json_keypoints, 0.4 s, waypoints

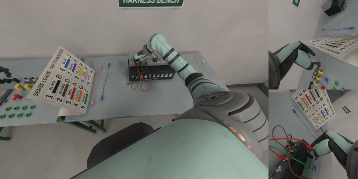R 512 -283 192, 16 -10 -98, 51 86 -1, 1, tips 13 29 104, 13 48 106, 5 37 53. L 500 325 352, 17 18 -97, -72 70 0, 15, tips 13 -20 104, 13 -59 105, 5 -36 62. Base. Head -26 55. Camera 73 -32 627, 49 -25 -83, -44 -90 1
{"right": {"points": [492.6, -270.7, 309.6, 506.3, -292.1, 191.9, 517.0, -273.9, 191.7], "thumb": [12.9, 29.1, 104.2], "index": [13.2, 48.2, 105.7], "middle": [5.1, 37.5, 53.3]}, "left": {"points": [479.0, 303.8, 468.2, 487.3, 337.6, 352.0, 512.3, 313.2, 352.0], "thumb": [13.4, -19.8, 103.9], "index": [12.8, -58.6, 105.2], "middle": [5.3, -36.0, 62.3]}, "base": [0.0, 0.0, 0.000], "head": [-0.458, 0.960]}

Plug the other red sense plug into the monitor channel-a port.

{"right": {"points": [526.1, -251.7, 281.3, 542.9, -270.1, 163.5, 551.1, -251.8, 163.5], "thumb": [14.0, 42.1, 99.9], "index": [15.3, 34.7, 100.5], "middle": [5.0, 37.4, 53.4]}, "left": {"points": [478.9, 304.4, 468.4, 487.2, 338.3, 352.3, 512.4, 313.7, 352.3], "thumb": [12.9, -19.2, 104.6], "index": [13.3, -58.2, 105.4], "middle": [5.3, -36.6, 62.1]}}
